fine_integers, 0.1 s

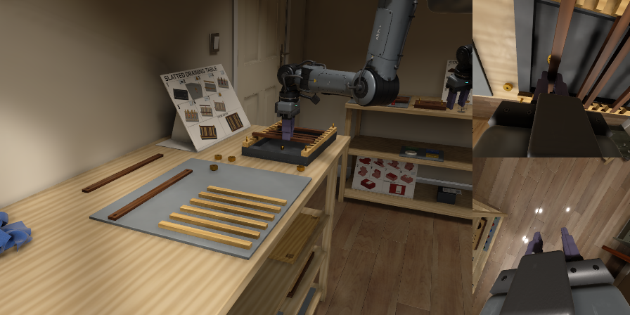R 408 -378 144, 29 -20 -94, -10 -98 18, 40. L 424 333 74, 0 0 -100, 69 -73 0, 16. Base. Camera -825 956 469, 89 -31 -32, -33 -94 0
40789,-37760,14353,29124,-1142,4502,4007,42442,33327,7377,-29177,-11609,42,1608,0,0,0

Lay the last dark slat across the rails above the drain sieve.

40787,-37759,14356,29125,-1141,4499,4007,42435,33320,7268,-29228,-11476,40,1120,4,2,0
